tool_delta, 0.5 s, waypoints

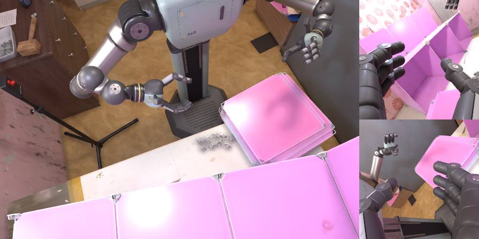R -47 689 364, 92 38 14, -13 61 -78, 56, tips 0 -44 145, 23 30 147, 0 30 147, -23 30 147. L 367 756 532, -65 -22 -72, -64 67 37, 56, tips 0 44 145, 23 -30 147, 0 -30 147, -23 -30 147. Camera 1937, -9 93 36, 99 10 0

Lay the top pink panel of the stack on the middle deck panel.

R450552565521506530469t500520500i500488500m500488500r500488500 L466592454521483523471t500480500i500510500m500510500r500510500
